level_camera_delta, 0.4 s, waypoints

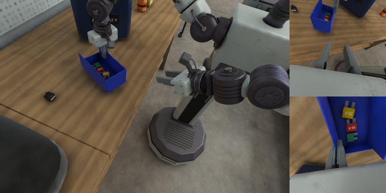R -113 496 548, 1 100 0, -72 1 -69, 2. L 116 394 371, -57 58 59, 72 0 69, 36. Camera 1512, 11 81 57, 99 -14 0

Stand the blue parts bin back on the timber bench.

R492528504500500501498 L500500500
